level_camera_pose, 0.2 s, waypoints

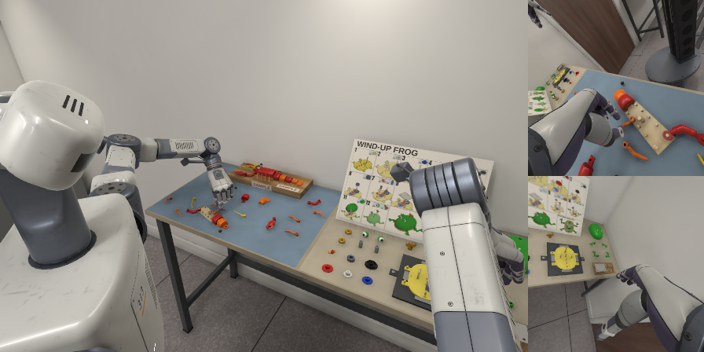R 314 396 364, 0 100 0, 96 0 29, 96, tips 15 -12 123, 21 106 124, 4 106 125, -13 107 122, -28 104 102. L -193 647 974, 0 100 -3, -46 2 89, 5, tips 15 -33 124, 16 -61 125, 6 -44 75, -10 -41 66, -22 -40 59. Base. Camera 685, -2 48 88, 100 3 0
R578599341500600500596500529096t500500500i500500500m500500500r500500500l500500500 L452662493500600497454502589005t500500500i500500500m500500500r500500500l500500500 B500500500

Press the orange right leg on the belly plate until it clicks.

L448661494493600495454501589005i500499500r500500499l500501500
